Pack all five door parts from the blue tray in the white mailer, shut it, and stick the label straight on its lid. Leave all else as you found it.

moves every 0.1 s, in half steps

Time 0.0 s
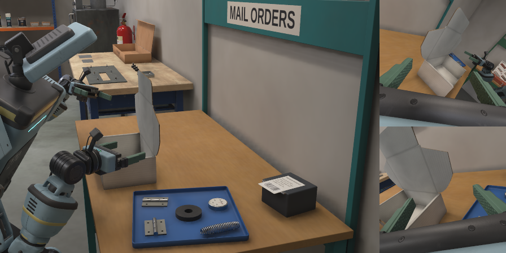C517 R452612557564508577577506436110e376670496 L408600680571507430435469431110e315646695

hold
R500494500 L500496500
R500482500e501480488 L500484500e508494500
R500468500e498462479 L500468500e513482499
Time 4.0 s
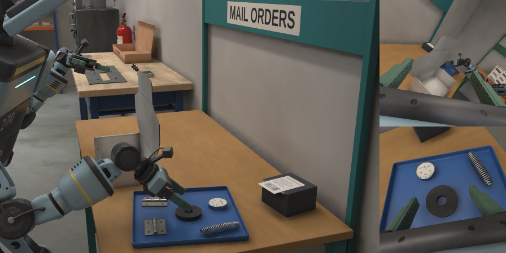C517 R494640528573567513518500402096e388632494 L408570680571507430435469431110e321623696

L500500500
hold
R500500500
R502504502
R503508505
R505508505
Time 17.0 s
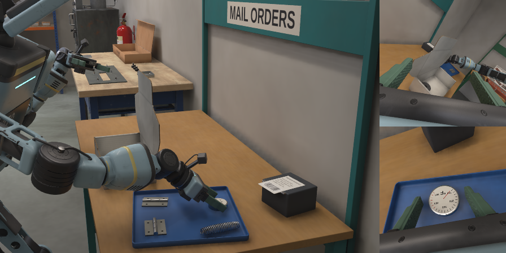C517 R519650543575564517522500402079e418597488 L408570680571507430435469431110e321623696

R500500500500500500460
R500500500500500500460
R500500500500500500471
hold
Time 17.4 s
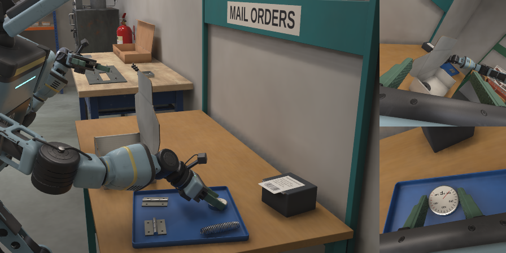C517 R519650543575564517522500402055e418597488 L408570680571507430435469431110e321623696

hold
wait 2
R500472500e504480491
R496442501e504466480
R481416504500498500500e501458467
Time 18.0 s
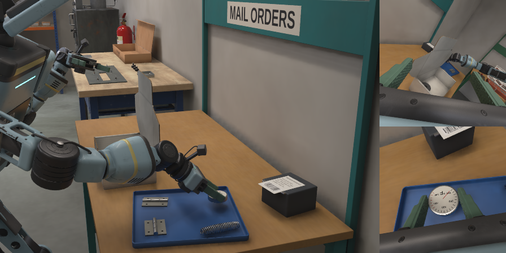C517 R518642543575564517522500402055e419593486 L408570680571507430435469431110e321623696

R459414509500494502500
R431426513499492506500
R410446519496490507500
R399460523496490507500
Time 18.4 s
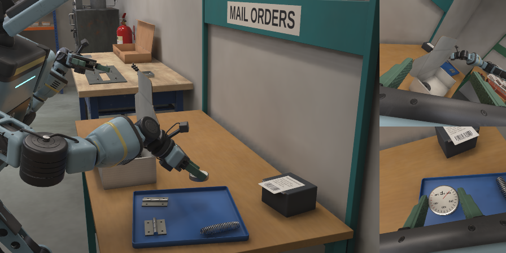C517 R502627546571567520528499404055e416586476 L408570680571507430435469431110e321623696

R395466522498488508500e479480458
R392468523498488508500e482478463
R394470526496488507500e486482472
R398474537496488507500e495488487
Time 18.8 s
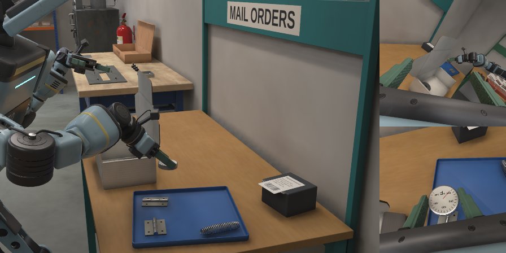C517 R479620552566571525536499407055e412582468 L408570680571507430435469431110e321623696

R403474548498490508500e505490503
R413480567498492508500e523494528
R426484582499492506500
R442492596499492506500
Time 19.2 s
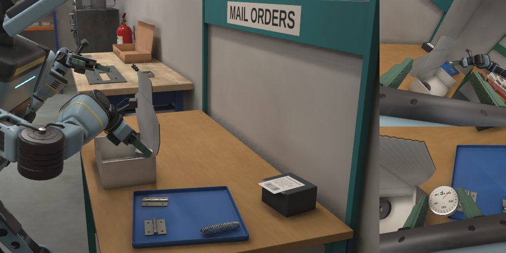C517 R462616566561574528542499409055e416581473 L408570680571507430435469431110e321623696

R454494605499494504500
R464498607500496502500e543504600
R468500608500496502500e537500602
R468500608500496502500e530502607
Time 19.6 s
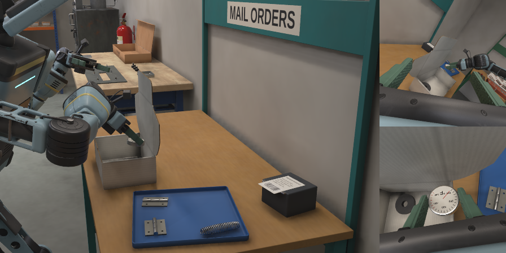C517 R454616590558576529545500411055e425582494 L408570680571507430435469431110e321623696

R468500608499496504500e521504607
R468500608499496504500e515502608
R468500606500494502500e507500606
R469508602e498502602
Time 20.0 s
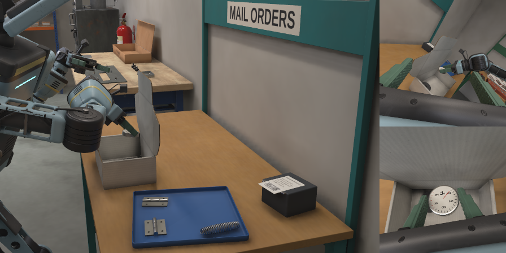C517 R447616613556577530548500412055e429583517 L408570680571507430435469431110e321623696

R471514594500496502500
R478522571
R485526548
R493516521
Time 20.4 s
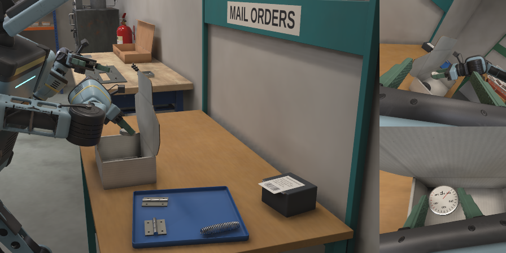C517 R443621627555578531549500413055e426585533 L408570681571507430435469431110e321623696

hold
R500500500
hold
R500504500
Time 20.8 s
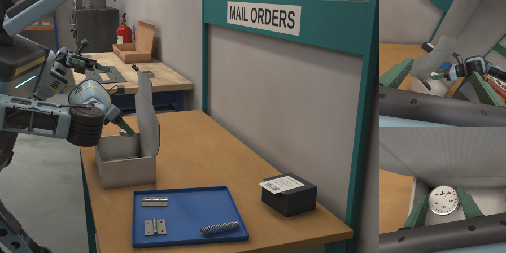C517 R443621627555578531549500413055e426585534 L408570680571507430435469431110e321623696

R504522501500500502500
R508544502497500503500
R512566503497500503500
R512580503
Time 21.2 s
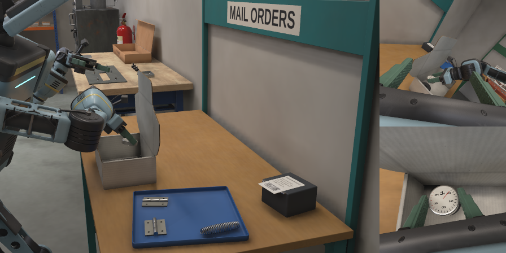C517 R445632627553579530549500413055e425589534 L408570680571507430435469431110e321623696

R508578502500500502500
R506568501
R504550501
R500534500
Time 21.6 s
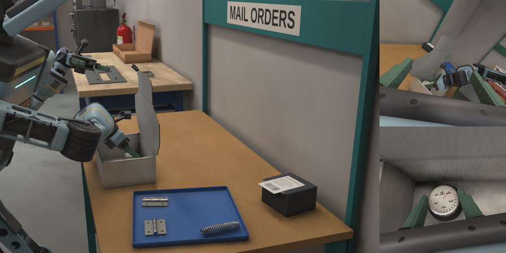C517 R446645628553580530549500413055e422596534 L408570680571507430435469431110e321623696

R500518500
hold
hold
R500502500500500502518
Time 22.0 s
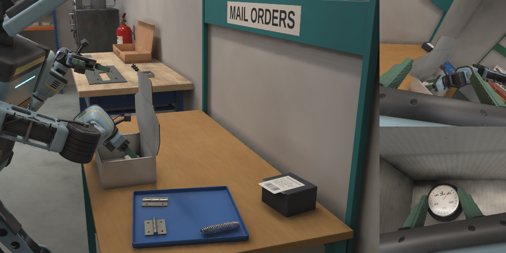C517 R446647628553579530549500413056e422597534 L408570680571507430435469431110e321623696

hold
hold
hold
R498494500500502500500
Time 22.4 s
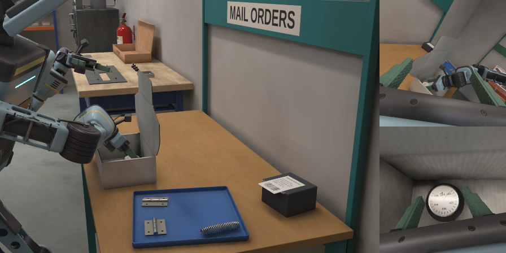C517 R446647627552580529549500413073e422597534 L408570680571507430435469431110e321623696

R496472499500506500500
R492446498500512502500e510472512
R489422495497518503500
R486408489497520503500
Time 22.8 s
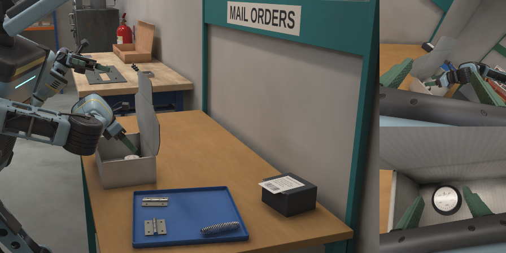C517 R444634627554581523540500408073e423592537 L408570680571507430435469431110e321623696

R493408468499520504500
R502420445500520502500e521450472
R515448421498514500500e525450442
R523474405498508498500e521470415
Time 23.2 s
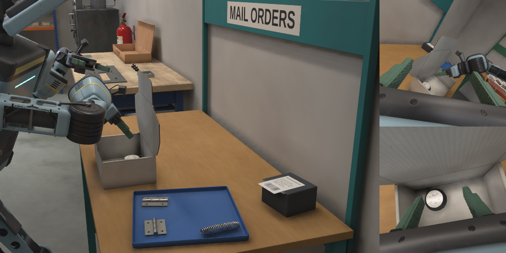C517 R445619613556581516529500404073e427582531 L408570681571507430435469431110e321623696

R527494397500504498500e512492400
R531498396500504498500
R531500396500504498500
R529502398500504498500
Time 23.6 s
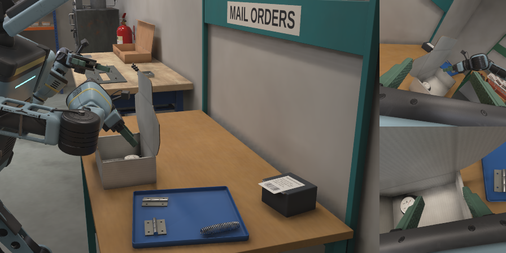C517 R452619591558580516526500403073e428582509 L408570680571507430435469431110e321623696

R529500398
R531500398499502496500e475492398
R529502396499504496500e469490399
R527504397501504496500e461492401
